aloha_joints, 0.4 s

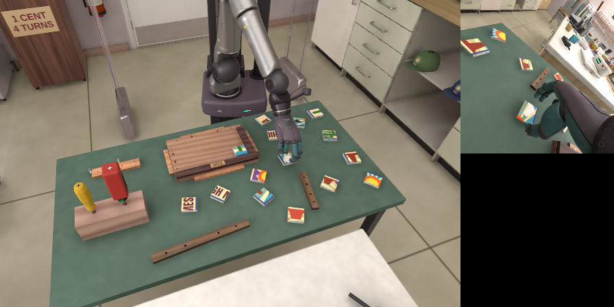R joints -28 10 0 117 -21 17 27, 465 211 895, 0 0 -100, 95 32 0, 58, tips 15 10 124, 24 84 125, 6 84 125, -10 40 66, -22 39 60. Torso joints 556. Base. Camera 1212 -4 1675, -69 1 -73, 2 100 0
[-0.486, 0.182, 0.005, 2.043, -0.361, 0.296, 0.478, 0.61, 0.015, 0.010, 0.124, 0.024, 0.084, 0.125, 0.006, 0.084, 0.125, -0.010, 0.040, 0.066, -0.022, 0.039, 0.060, 0.556, 0.000, 0.000, 0.000]

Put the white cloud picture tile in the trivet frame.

[-0.505, 0.205, -0.018, 2.060, -0.395, 0.257, 0.515, 0.60, 0.015, 0.010, 0.124, 0.024, 0.084, 0.125, 0.006, 0.084, 0.125, -0.010, 0.040, 0.065, -0.022, 0.039, 0.060, 0.556, 0.000, 0.000, 0.000]
